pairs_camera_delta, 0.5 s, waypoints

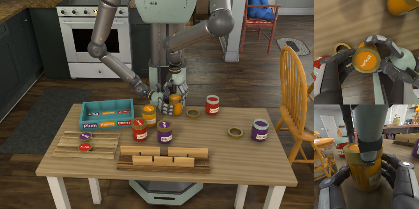R 98 8 1551, 79 39 -46, -60 45 -66, 64, tips 0 -43 145, 23 37 146, 0 38 146, -23 39 146. L 97 -42 1520, 5 84 54, -89 -20 41, 64, tips 0 40 145, 23 -35 146, 0 -41 147, -23 -36 147. Base. Camera 1703, -2 -84 -55

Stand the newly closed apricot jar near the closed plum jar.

R: position x=+0 y=-1 z=+1 rotation rx=+0.0 ry=-0.7 rz=-0.6 grip=-14 thumb thumb_x=+0 thumb_y=+10 thumb_z=-1 index index_x=+0 index_y=-5 index_z=+0 middle middle_x=+0 middle_y=-5 middle_z=+0 ring ring_x=+0 ring_y=-6 ring_z=+0 | L: position x=+2 y=+0 z=+1 rotation rx=+0.1 ry=-1.0 rz=-0.8 grip=-14 thumb thumb_x=+0 thumb_y=-37 thumb_z=-12 index index_x=+0 index_y=+18 index_z=-4 middle middle_x=+0 middle_y=+25 middle_z=-4 ring ring_x=+0 ring_y=+20 ring_z=-5 | base forward=+0 left=+0 turn_left=+0.0
